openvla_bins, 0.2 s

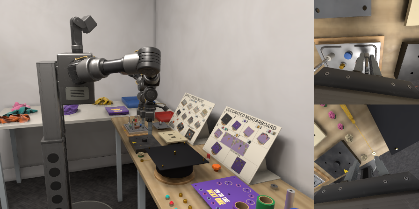R -38 144 1309, -1 97 23, -2 23 -97, 46. L -102 149 1740, -1 97 23, 6 23 -97, 17. Base. Camera 611, 1 -97 -23

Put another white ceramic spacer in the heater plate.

128 128 128 128 128 128 106 128 135 130 128 128 128 21 128 128 128
